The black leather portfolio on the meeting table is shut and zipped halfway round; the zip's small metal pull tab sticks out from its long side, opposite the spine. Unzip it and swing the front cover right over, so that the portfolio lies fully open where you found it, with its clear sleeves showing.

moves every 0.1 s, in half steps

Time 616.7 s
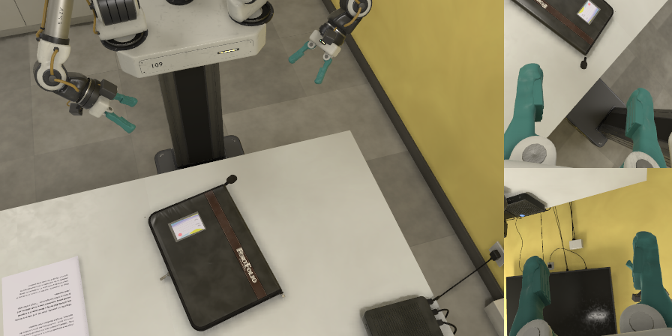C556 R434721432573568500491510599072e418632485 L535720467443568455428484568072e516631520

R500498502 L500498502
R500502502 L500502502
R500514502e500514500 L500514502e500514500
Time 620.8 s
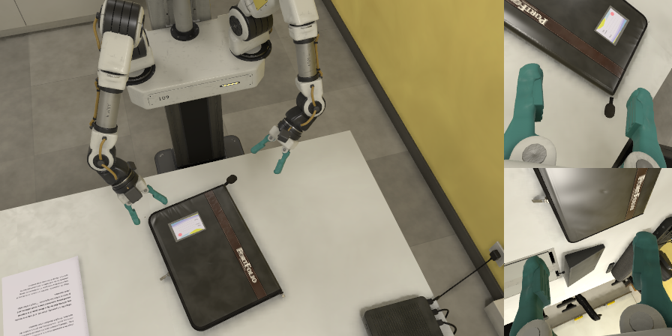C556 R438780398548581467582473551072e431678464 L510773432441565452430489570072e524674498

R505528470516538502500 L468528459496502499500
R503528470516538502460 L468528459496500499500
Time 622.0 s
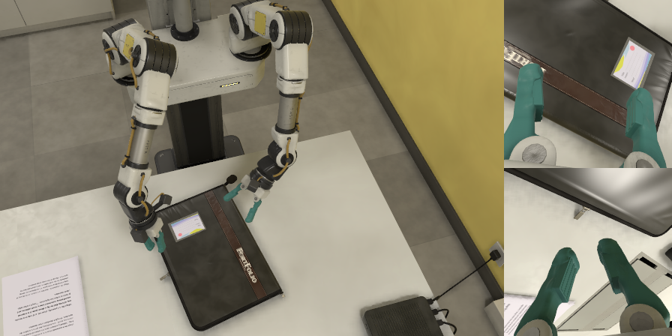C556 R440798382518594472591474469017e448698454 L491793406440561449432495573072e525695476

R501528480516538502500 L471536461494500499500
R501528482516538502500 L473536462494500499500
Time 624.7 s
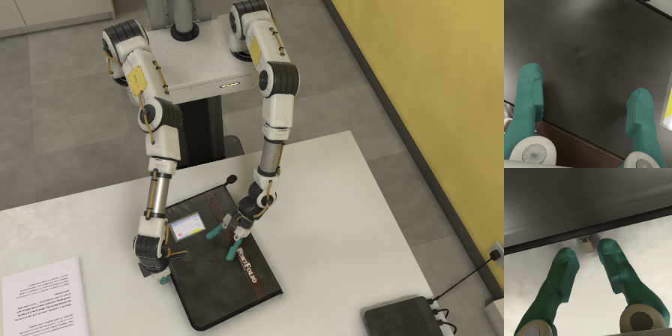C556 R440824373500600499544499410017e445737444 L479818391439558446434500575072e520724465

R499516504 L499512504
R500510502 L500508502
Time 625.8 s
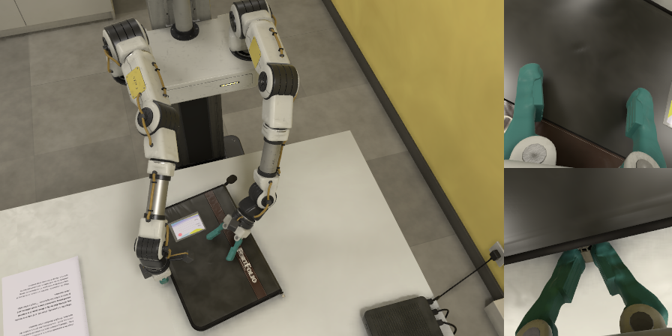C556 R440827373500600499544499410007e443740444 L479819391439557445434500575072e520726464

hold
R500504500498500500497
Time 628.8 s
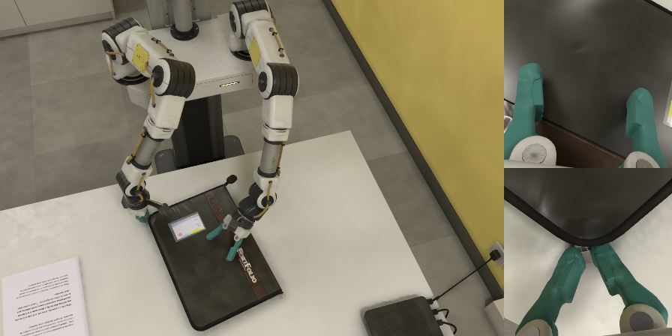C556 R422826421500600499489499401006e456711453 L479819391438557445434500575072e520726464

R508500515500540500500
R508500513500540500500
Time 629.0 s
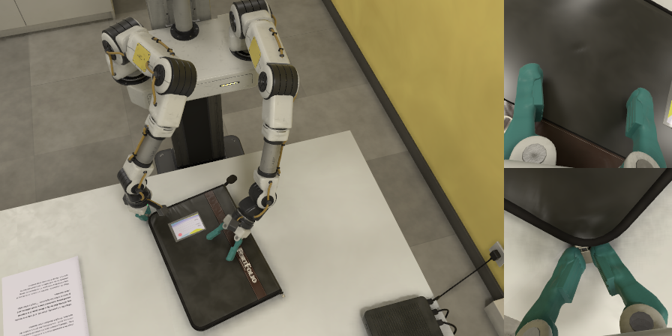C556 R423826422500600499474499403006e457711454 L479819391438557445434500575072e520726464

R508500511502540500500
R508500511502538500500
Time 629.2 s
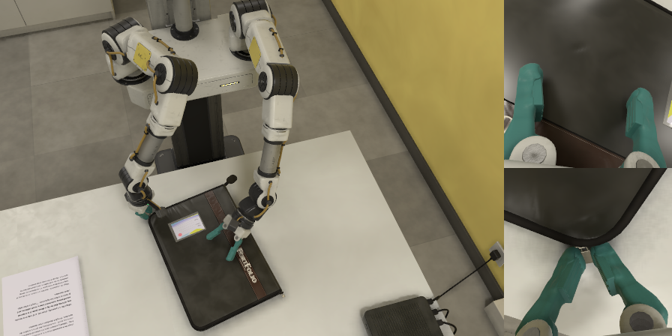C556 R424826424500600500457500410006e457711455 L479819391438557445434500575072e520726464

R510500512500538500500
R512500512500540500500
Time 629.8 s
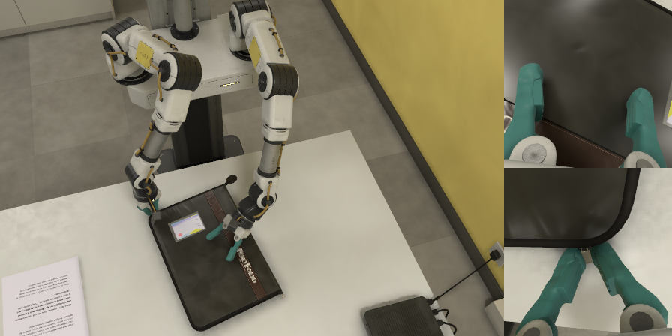C556 R427826427500600500424499435006e459710457 L479819391438557445434500575072e520726464

R519500511500540498500
R523500512500538500500
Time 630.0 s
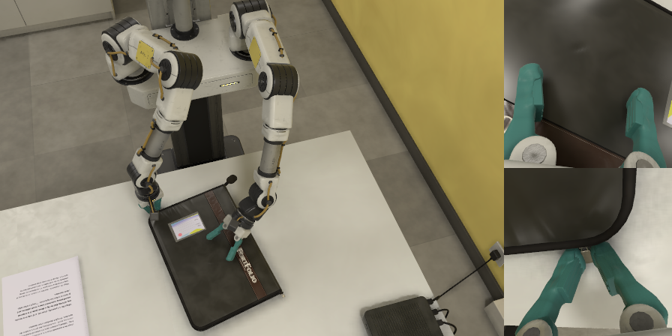C556 R429826428500600499415500447006e460709458 L479819391438557445434500575072e520726464

R530498517500524500500
R539498520
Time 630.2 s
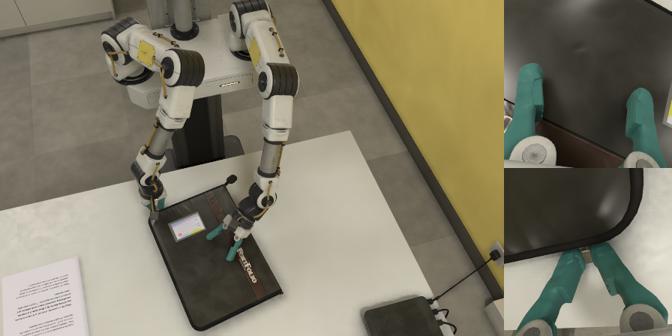C556 R431826429500600499411500455006e461708459 L479819391438557445434500575072e520726464

R555498527
R566498532
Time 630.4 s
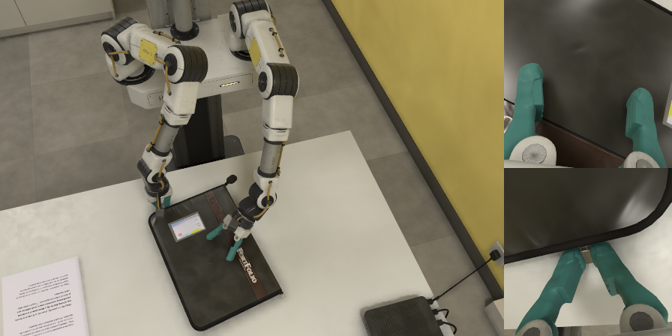C556 R436826432500600499410500456006e463707462 L479819391438557445434500575072e520726464

R575498538
R575500538
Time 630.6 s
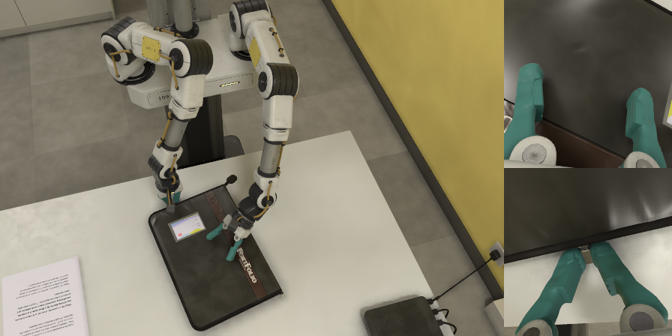C556 R444826435500600499410500456006e466706466 L479819391438557445434500575072e520726464

R575500538
R573500537
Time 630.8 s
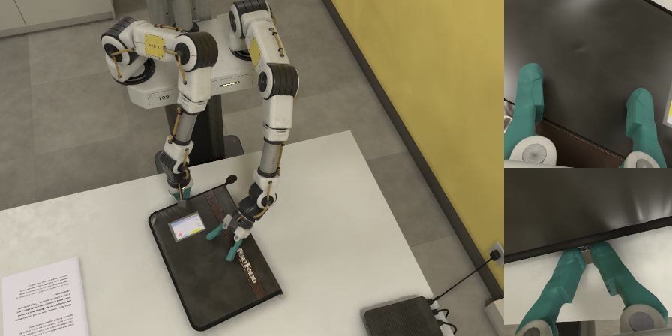C556 R451826439500600499410499456006e469705470 L479819391438557445434500575072e520726464

R575500538
R573500537502500500500
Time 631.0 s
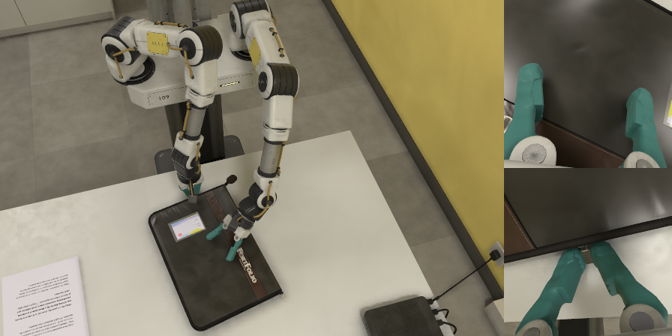C556 R459826443500600499410499456006e472704475 L479819391438557445434500575072e520726464

R575500538
R573500537
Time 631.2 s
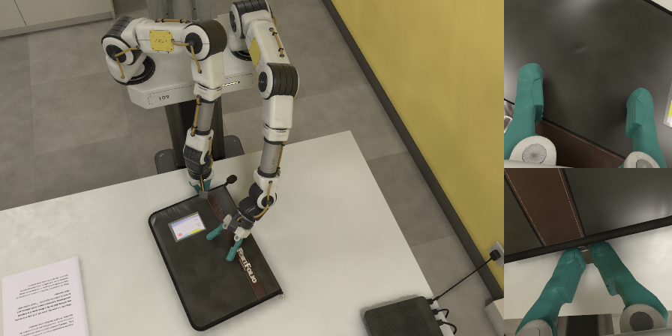C556 R467826446499600500410499456006e474704480 L479819391438557445434500575072e520726464

R566500534
R554500528
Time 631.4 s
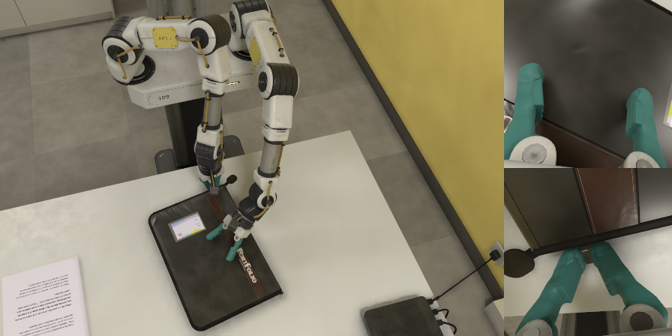C556 R474826450499600500410499456006e476705485 L479819391438557445434500575072e520726464

R537500520
R526500514
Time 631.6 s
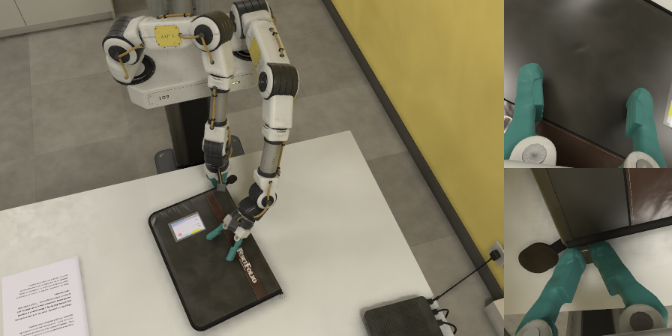C556 R478826452499600500410499456006e478705489 L479819391438557445434500575072e520726464

R513500508
hold
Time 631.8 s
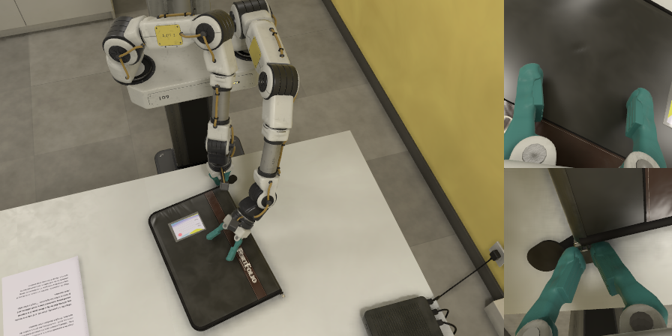C556 R479826452499600499410499456006e478706490 L479819391438557445434500575072e520726464

hold
R503498505500498498509
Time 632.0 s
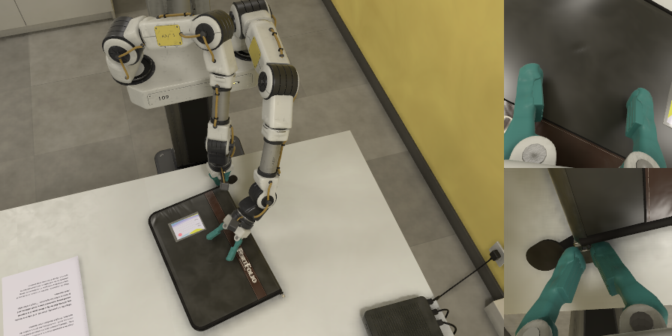C556 R479826452499600500410499456006e478706490 L479819391438557445434500575072e520726464

hold
hold
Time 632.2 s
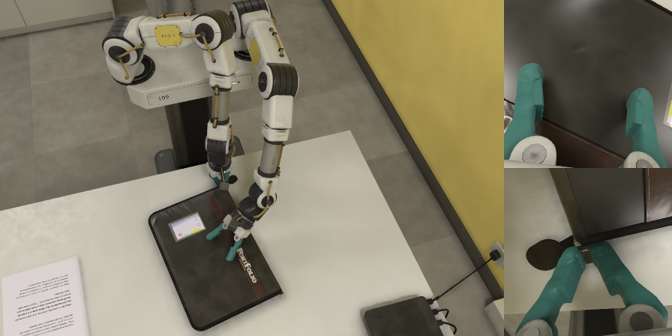C556 R479826452500600499410499456006e478705490 L479819391438557445434500575072e520726464

hold
hold
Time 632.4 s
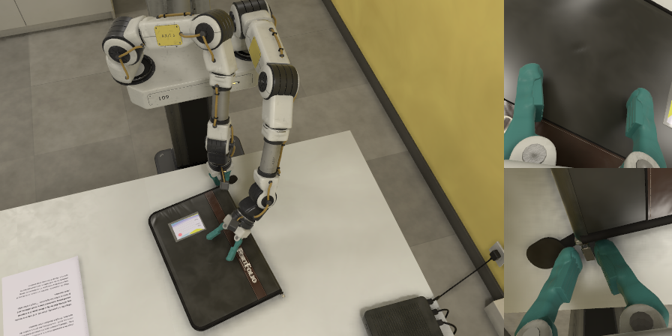C556 R479826453500600499410500456014e478705490 L479819391438557445434500575072e520726464

R502502500
R500498498500500498504 L500508502
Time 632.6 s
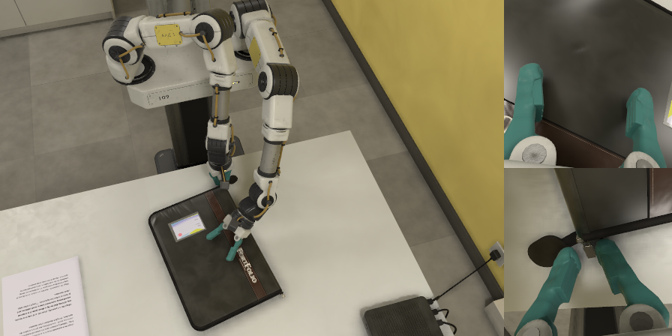C556 R480826453500600499410500456014e478705490 L479819391438557445434500575072e520726464

R498482498501504496500 L503498507500496498500
R495464493499506492526 L508486511500490498500
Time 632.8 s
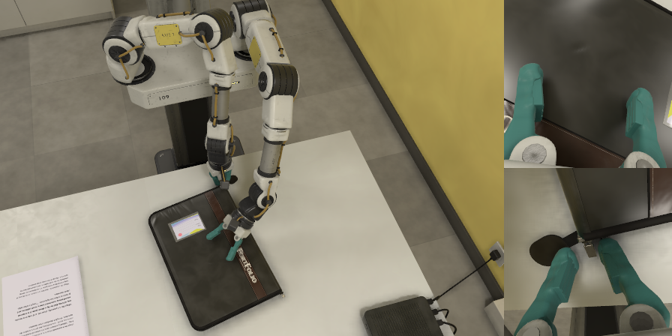C556 R480825453501600500410501457018e477704490 L479819391439557445433500574072e520726465

R488452486499512482500 L515476519500484500500
R481452479498518473500 L520468527500484500500
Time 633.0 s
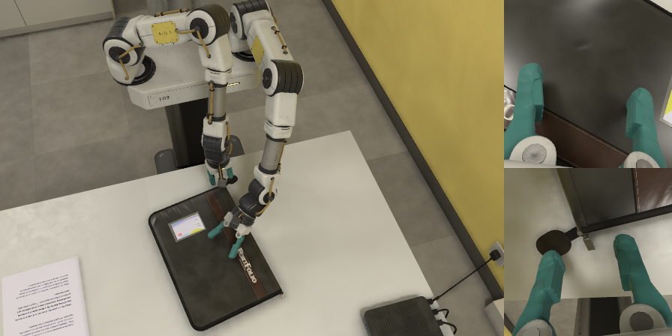C556 R479821452504600499409504458043e474698488 L480818392441557443430500572072e523722466

R467456463499522469500e452456446 L527472538500484500500e514452512
R455458449499524467500e455470449 L534476546500484500500e495448509
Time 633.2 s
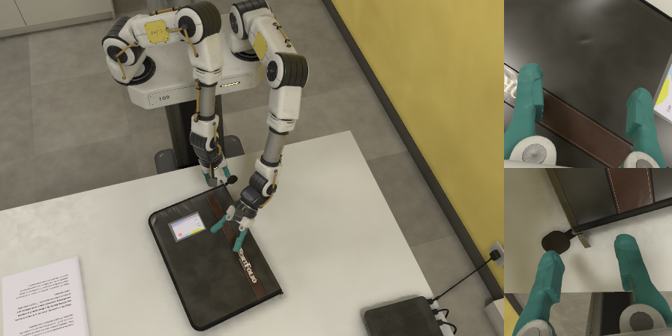C556 R476816448517599498407515467044e469693482 L484814396445557439425500566072e525717467

R443464435499522467500 L537484550500484500500e477450505
R434468425497522469500 L541488553500486500500e464456501
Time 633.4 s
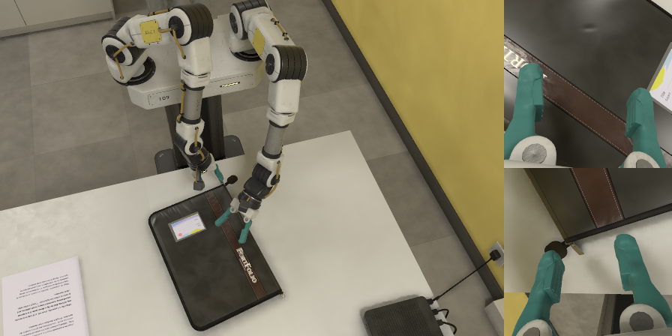C556 R471812442527596496407525474044e465691477 L487812401449557436422500562072e523712468

R429474420498520471500 L543494553500486500500e458462500
R429478420498518473500 L541496553500484500500e456474497
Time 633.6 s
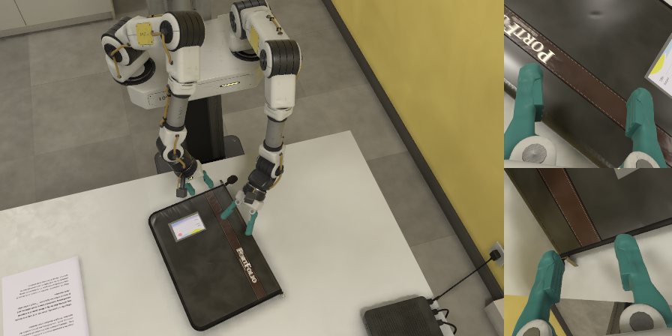C556 R464809434536593493408535481044e461691471 L492812406452557433419500558072e519708468

R427484418498516475500 L540502555500484500500e460486496
R428488416497516477500 L540506555500484500500e462496494
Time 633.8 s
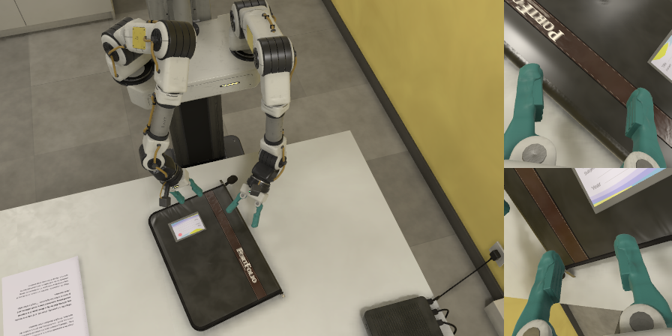C556 R457807425544589490411542486044e456693464 L496812412456557431416500553072e515706467

R429494418499516478500 L541514553500484500500e467506493
R428498416500516476500 L537520550500482500500e467520489
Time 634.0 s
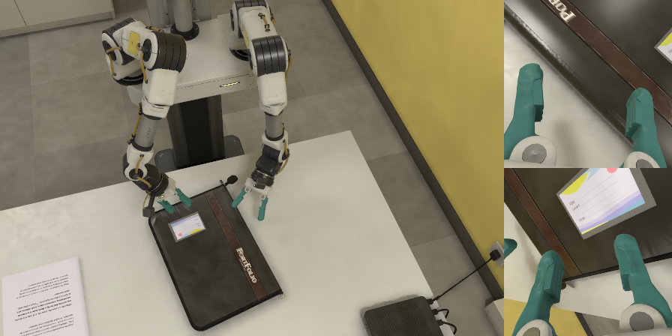C556 R450807417550586487413549491044e451697457 L500813417460557429413500549072e512706467

R430506416498518475500 L530528545500482500500e470530487
R434516417498520473500 L523534538498482498500e472538486
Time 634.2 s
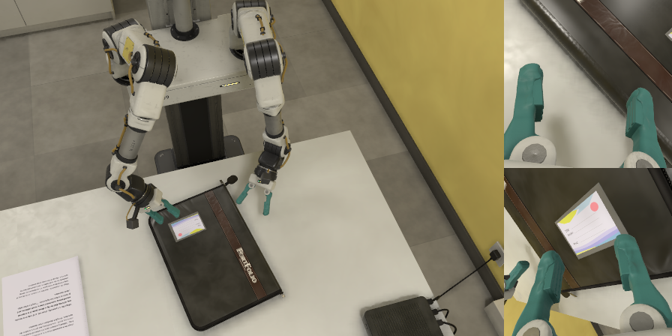C556 R443807408556581484418556495044e445701451 L503816422465557426410500543072e509708466

R448532429498518475500 L512536526498484500500e468540487
R464542444497514481500 L506534515500486500500e465540489
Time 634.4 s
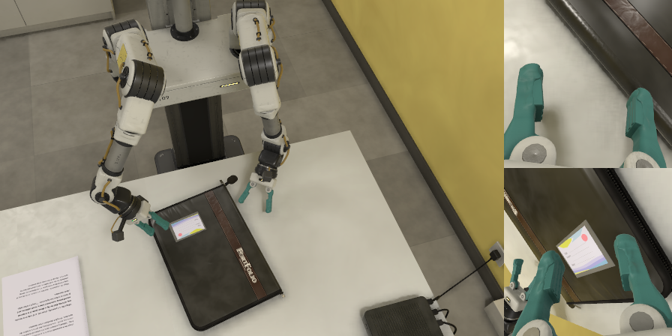C556 R437810400562576480423564500044e438708445 L505819424469557424407500538072e506712464

R485546467498508490500 L499530506500490500500e469534491
R502538488 L498522502500492500500e477526494
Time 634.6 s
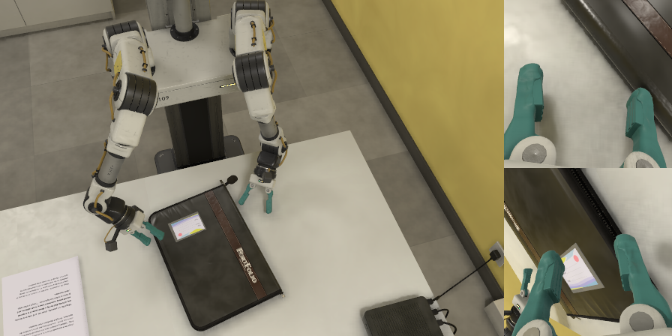C556 R435814397565573478426567502044e434714442 L505822425471557423406500535072e503716463

R508524501498502500500 L498512502
hold
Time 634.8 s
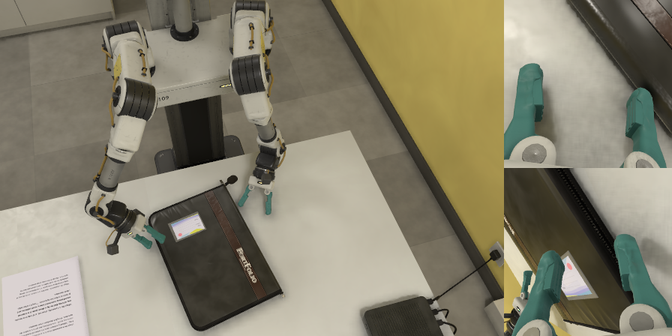C556 R435818396565572477426568502044e434717441 L505824425473557423405500532072e501718463

hold
hold
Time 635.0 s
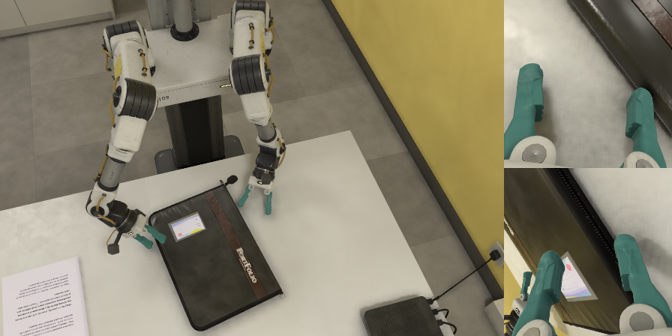C556 R436818396565572476426567502044e434717441 L505824425473557423405500532072e501718463

L500500502
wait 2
R502500502
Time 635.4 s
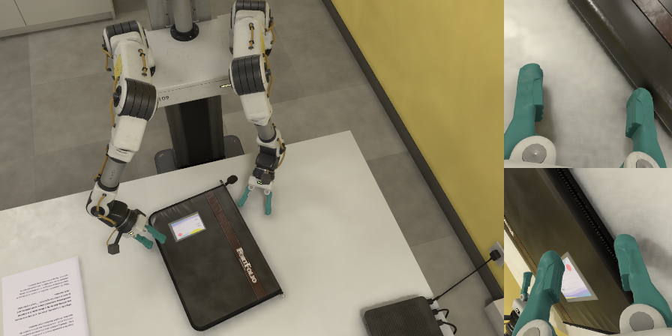C556 R436818396565572476426567502044e434717442 L505824425473557423405500532072e501718463

hold
R502498502
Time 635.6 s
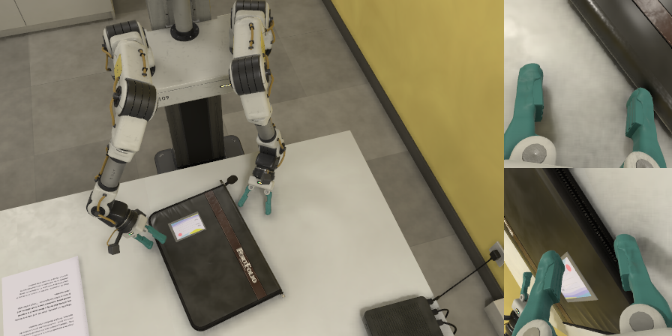C556 R436818396565572476426567502044e434717441 L505824425473557423405500532072e501718463

hold
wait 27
R509498505 L496498499
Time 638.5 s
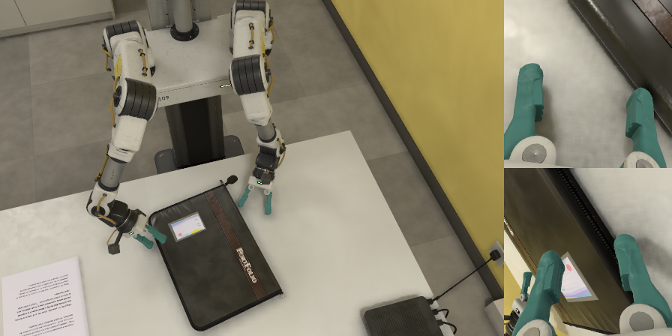C556 R436818396565572476426567502044e434717442 L505824425473557423405500532072e501718463

R517498509 L492498499e484504500
R517498511 L494498499e484504500
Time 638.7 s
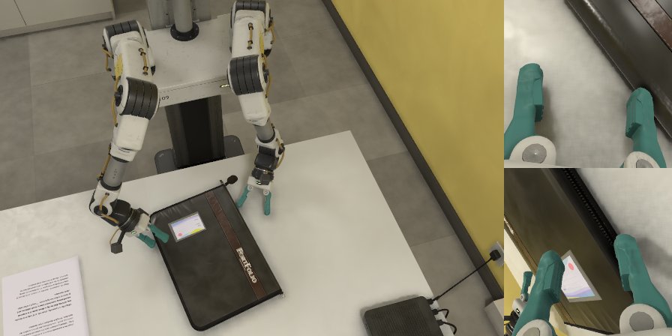C556 R438818397565572476426567502044e435716442 L504824425473557423405500533072e500718463

R513496508500500498500 Le488504500
R509486505503500494500
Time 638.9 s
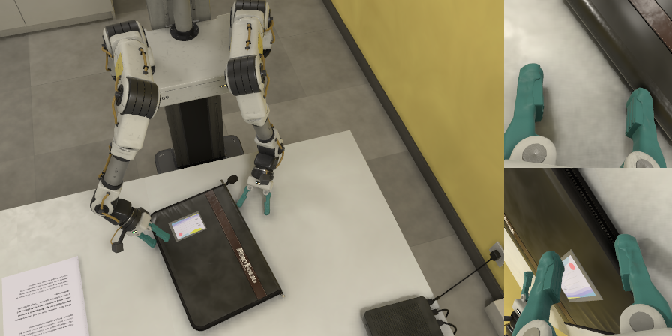C556 R438818397565572476426567503045e435716442 L504825425473558423405500532072e499718463

R507474505506498489500 L498498500
R508458503509500483500
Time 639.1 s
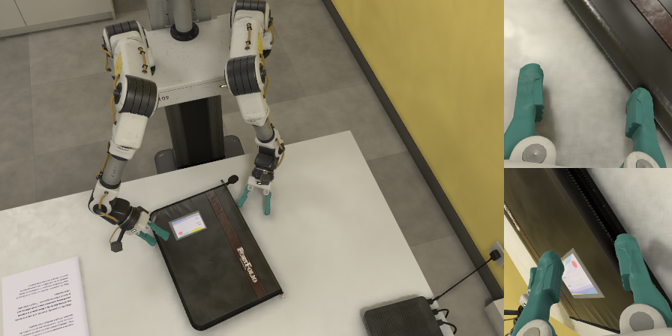C556 R438815397568570478429570504045e435715442 L504825425473558423405500532072e498718463

R508450503512500477500
R509438505512500474500
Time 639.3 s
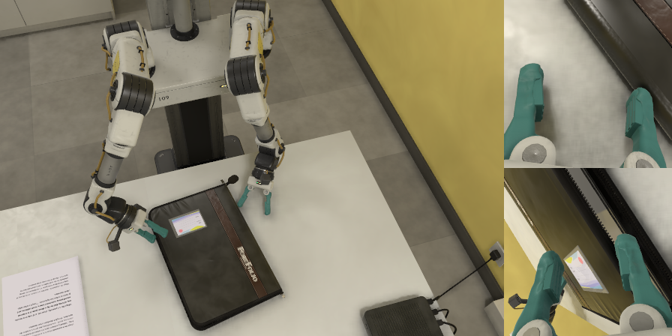C556 R438810397573566481434575507045e433713442 L504825425473558423405500532072e498718463

R513432506512500472500
R517428509512500472500
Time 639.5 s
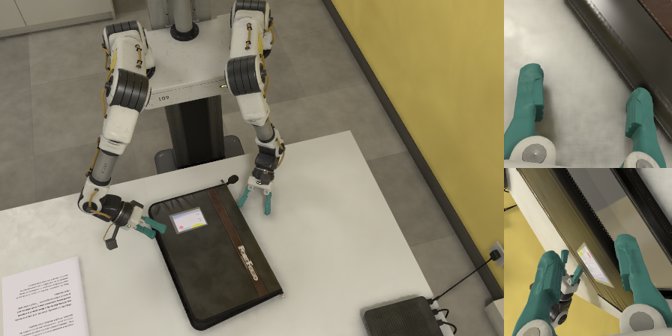C556 R439803398578560483441580510045e431710442 L504825425473558423405500533071e498718463

R519430509512500472500
R523434512512498472500
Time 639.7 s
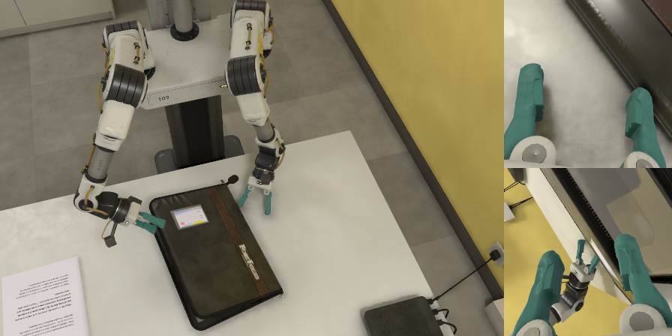C556 R440796398583554485448584514045e429707443 L504825425473558423405500533071e498719463

R526434512512498472500
R530436515512500472500
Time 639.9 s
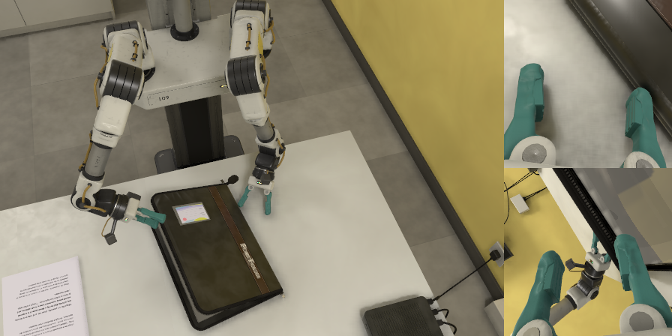C556 R442790399587547488455588517044e428704444 L504825425474558423405500533071e498719463

R532438517510500473500
R537440520507500481500
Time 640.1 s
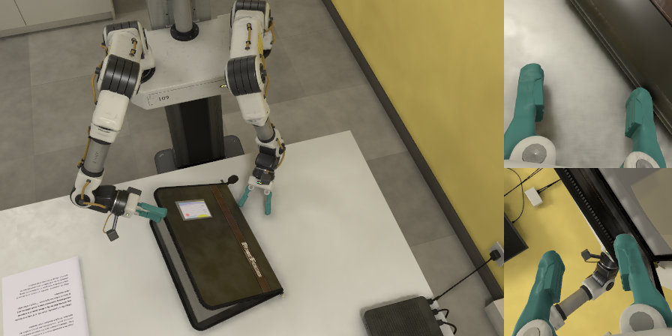C556 R445784400591541489462590520044e427701445 L505825425474558423405500533071e498719463

R543446523506498489500 L492496497e488502500
R549450526503498496500 L494494497e480504501
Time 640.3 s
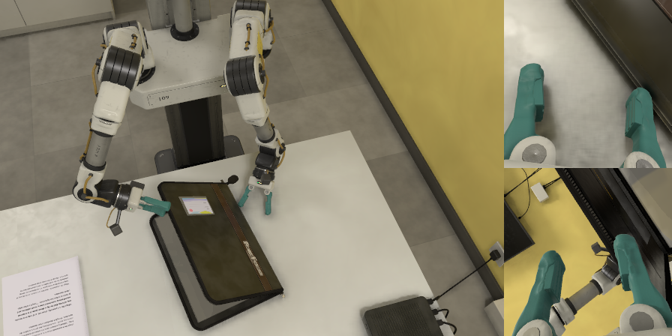C556 R448778402591539489464591521043e428697447 L505825425474558423406501533071e498719463

R553458526500498500500 L496494497e480506501
R556464529497500504500 L498494500e482506501
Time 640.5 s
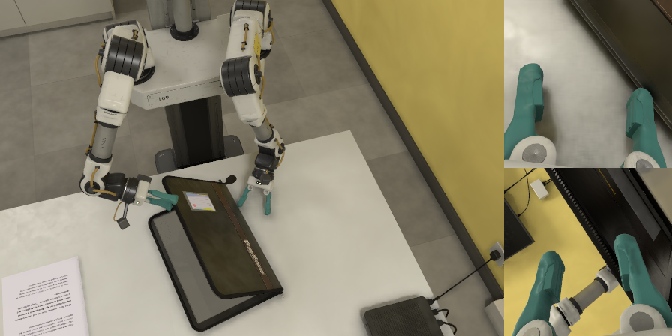C556 R453774405591540490463590521044e431692451 L504824425473558423406500533072e495719463

R551464526495500507500 L504498503e482506501
R551468526494500511500 L505498505e484508502
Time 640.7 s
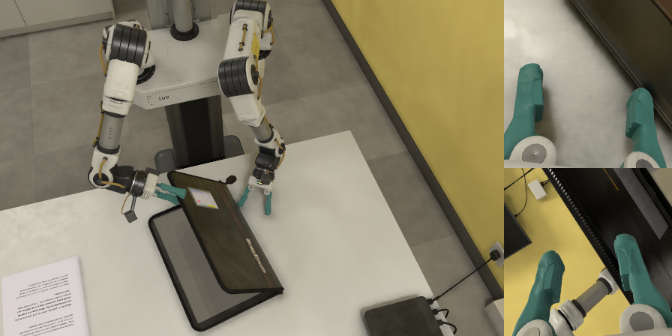C556 R457772406590542489461590520044e433687455 L504824425473557423406500533072e494720463

R547474525494500511500 L507498505e490508500
R532484517495500507500 Le492506501
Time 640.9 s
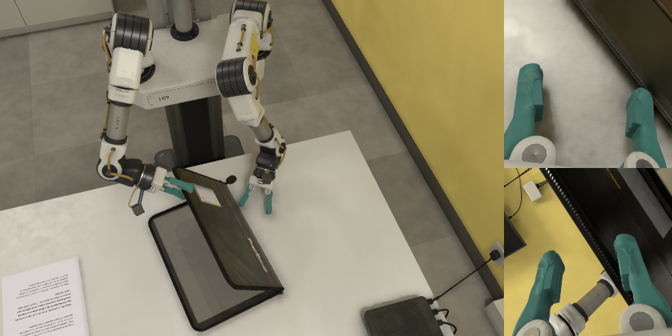C556 R463769409588546488456588517044e435683460 L505824425473557423405500533072e492721463

R513492508 L504498503
hold
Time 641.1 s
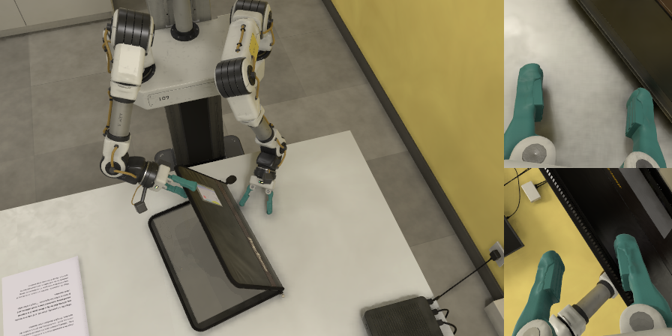C556 R464769410588546487456588517044e436682461 L506824426473557423405500533072e492721464

hold
hold
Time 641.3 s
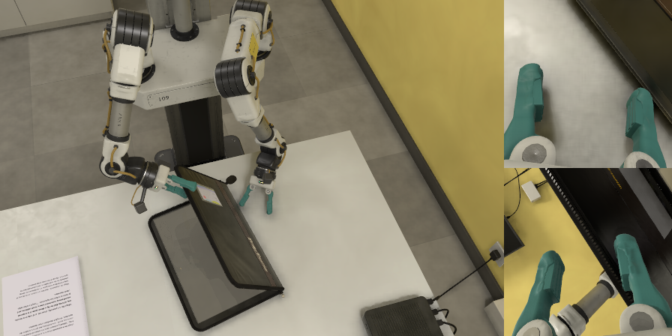C556 R464769409588546487456588517044e436682461 L506824425473557423405500532072e492721464

hold
R509494507498500502500 L508464499e479478507
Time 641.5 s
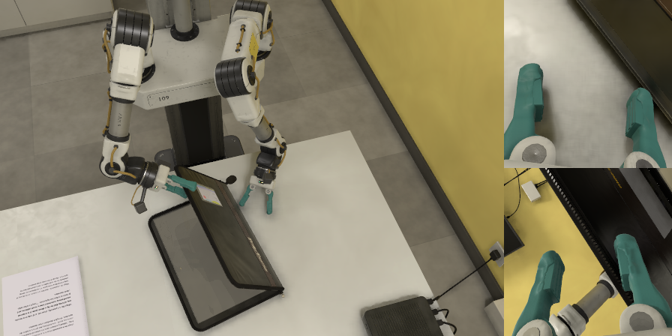C556 R464769410588546487456588517044e436682461 L506824426473558423405500532072e492721464

R518488513495498503500 L515430494e457458516
R530480519493498507500 L516406486e454440523
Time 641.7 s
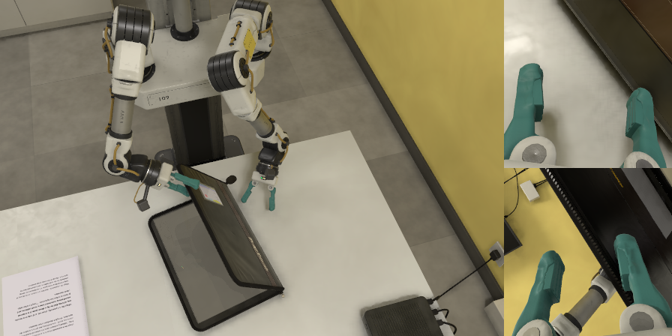C556 R465768410587547487455588515044e436681463 L507818425473558423405500532072e488717465

R537476522493498509500 L515402482e476428527
R547472525491496509500 L512394477e489414533
